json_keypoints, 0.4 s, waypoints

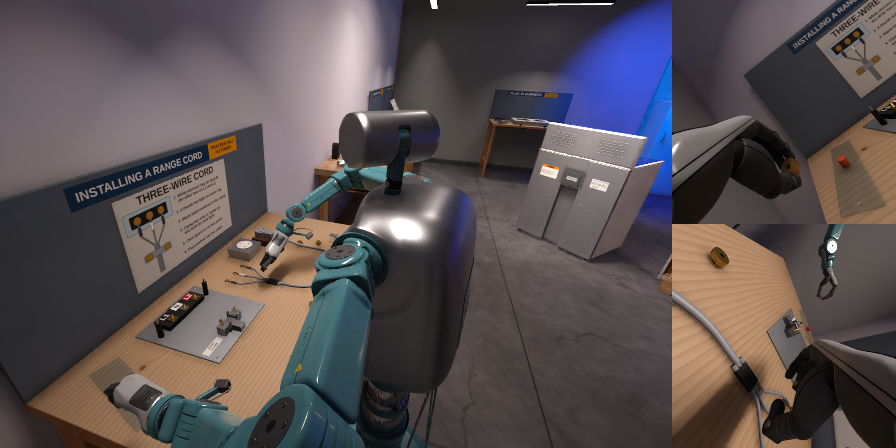R 508 -86 58, 40 12 -91, -18 98 6, 22, tips 17 21 106, 17 72 108, 6 44 74. L 378 491 130, 62 -1 -78, -77 -16 -61, 16, tips 15 -30 125, 23 -61 126, 6 -60 125. Base. Camera -133 673 723, 39 -80 -45, -89 -45 4
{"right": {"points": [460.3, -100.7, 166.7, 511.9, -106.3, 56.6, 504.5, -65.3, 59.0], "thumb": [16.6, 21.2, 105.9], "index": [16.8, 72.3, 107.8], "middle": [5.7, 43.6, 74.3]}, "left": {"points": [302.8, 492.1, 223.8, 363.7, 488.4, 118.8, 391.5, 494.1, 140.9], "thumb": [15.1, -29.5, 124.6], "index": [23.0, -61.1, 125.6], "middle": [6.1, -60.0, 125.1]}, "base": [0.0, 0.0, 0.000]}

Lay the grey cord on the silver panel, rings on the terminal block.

{"right": {"points": [467.1, -82.0, 134.9, 521.1, -91.2, 26.0, 512.3, -50.1, 26.3], "thumb": [16.6, 21.0, 105.9], "index": [16.6, 72.2, 108.3], "middle": [5.7, 43.6, 74.2]}, "left": {"points": [295.8, 502.3, 223.1, 364.4, 499.5, 124.1, 380.2, 502.9, 137.1], "thumb": [18.0, -46.1, 119.6], "index": [21.2, -48.3, 120.8], "middle": [6.0, -56.4, 123.8]}, "base": [-0.2, -0.1, 0.000]}
